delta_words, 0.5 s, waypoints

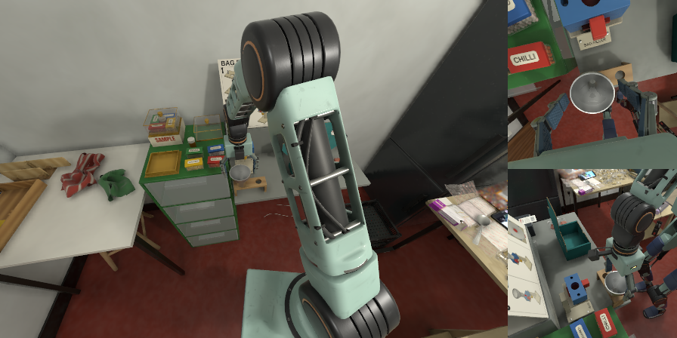R -57 591 486, -1 100 0, 99 1 17, 110. Camera 731, 0 76 65, 100 0 0

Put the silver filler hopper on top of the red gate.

R down 4 tipaway 0 close 29
